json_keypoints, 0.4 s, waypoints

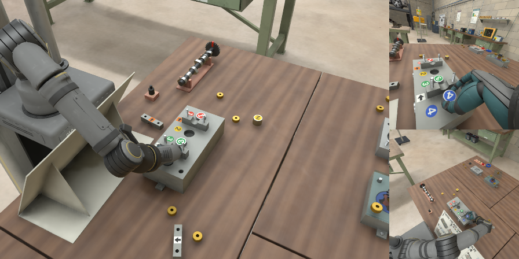R 495 -5 946, -37 43 -82, 76 64 -1, 15, tips 13 20 104, 13 58 105, 6 38 53. Base. Camera 836 -501 1635, -33 63 -70, 88 47 0
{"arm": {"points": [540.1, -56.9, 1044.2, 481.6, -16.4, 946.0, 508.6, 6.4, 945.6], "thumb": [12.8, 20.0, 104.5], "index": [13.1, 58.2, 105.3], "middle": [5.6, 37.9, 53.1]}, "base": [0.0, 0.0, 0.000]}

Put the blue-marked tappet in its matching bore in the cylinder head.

{"arm": {"points": [539.5, -57.0, 1034.3, 486.4, -12.1, 935.9, 502.6, 1.5, 935.7], "thumb": [14.3, 28.2, 102.6], "index": [14.0, 50.1, 103.7]}, "base": [-0.1, -0.1, 0.000]}
